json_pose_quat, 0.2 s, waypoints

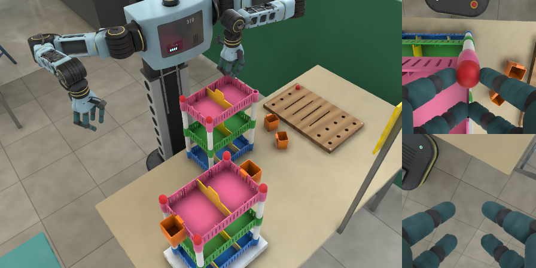R 233 -448 325, 0 1 -100, 55 -84 0, 23, tips 19 -20 131, 19 20 131, -19 20 131, -19 -20 131. L 298 104 328, -1 0 -100, -13 99 1, 17, tips 19 15 130, 19 -18 129, -19 -6 128, -19 5 128. Base. Camera 1152 -543 1144, -59 34 -74, 54 84 -5
{"right": {"position": [0.233, -0.448, 0.325], "rotation": [0.002, -0.958, -0.287, -0.001], "gripper": 0.023, "thumb": [0.019, -0.020, 0.131], "index": [0.019, 0.020, 0.131], "middle": [-0.019, 0.020, 0.131], "ring": [-0.019, -0.020, 0.131]}, "left": {"position": [0.298, 0.104, 0.328], "rotation": [0.007, 0.063, -0.998, -0.002], "gripper": 0.017, "thumb": [0.019, 0.015, 0.130], "index": [0.019, -0.018, 0.129], "middle": [-0.019, -0.006, 0.128], "ring": [-0.019, 0.005, 0.128]}, "base": [0.000, 0.000, 0.000]}

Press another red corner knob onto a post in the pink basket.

{"right": {"position": [0.235, -0.448, 0.325], "gripper": 0.024}, "left": {"position": [0.299, 0.105, 0.329], "rotation": [0.000, 0.063, -0.998, -0.004], "gripper": 0.023, "thumb": [0.019, 0.019, 0.130], "index": [0.019, -0.021, 0.129], "middle": [-0.019, -0.010, 0.128], "ring": [-0.019, 0.009, 0.128]}}
